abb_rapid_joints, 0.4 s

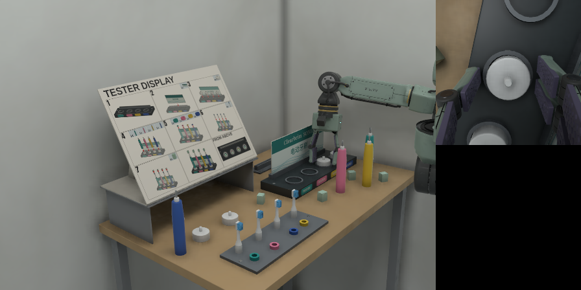R joints 80 99 -82 95 -68 97 -87, 663 -226 902, -5 20 -98, 96 26 0, 58. Torso joints 613. Base. Camera -83 1053 1442, 66 -69 -31, -73 -68 -4
MoveAbsJ [79.8,98.9,-81.8,95.0,-68.4,96.6,-87.3], vmax, fine, tool0;
g_MoveTo 58.4;
Set_torso [612.7];
Set_base [0.0,0.0,0.0];

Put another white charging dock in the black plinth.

MoveAbsJ [79.6,99.7,-81.0,94.5,-67.6,97.5,-87.3], vmax, fine, tool0;
g_MoveTo 59.8;
